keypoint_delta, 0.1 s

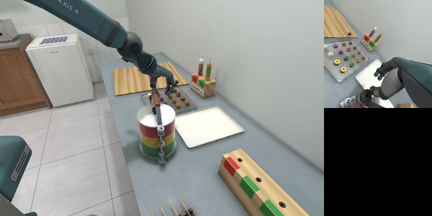R -7 341 571, 0 100 0, 86 0 51, 28, tips 15 28 123, 23 71 125, 6 71 125. Base. Camera 1382, -1 58 81, 100 2 0

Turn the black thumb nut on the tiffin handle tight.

R504501491495500497503500501t496495501m500500500 B500500500
